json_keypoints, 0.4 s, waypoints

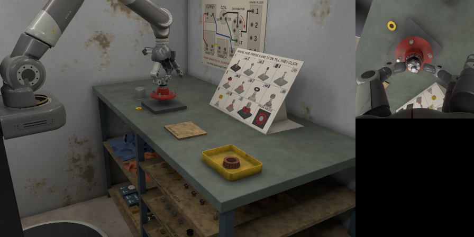R 654 128 121, 0 0 -100, 86 51 0, 38, tips 0 -32 158, 30 125 157, 0 29 160, -30 125 157. Base. Camera -48 -1168 484, 48 80 -35, 85 -52 -1
{"arm": {"points": [654.1, 128.4, 241.5, 629.5, 113.7, 121.4, 678.8, 143.2, 121.5], "thumb": [0.0, -31.6, 157.5], "index": [30.3, 124.6, 157.1], "middle": [0.0, 29.3, 159.9], "ring": [-30.3, 124.7, 156.9]}, "base": [0.0, 0.0, 0.000]}

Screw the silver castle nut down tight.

{"arm": {"points": [652.5, 129.5, 241.7, 647.1, 101.5, 121.7, 658.1, 158.1, 121.8], "thumb": [0.0, -30.6, 157.6], "index": [30.3, 124.6, 157.4], "middle": [0.0, 29.7, 160.1], "ring": [-30.3, 124.4, 156.5]}}
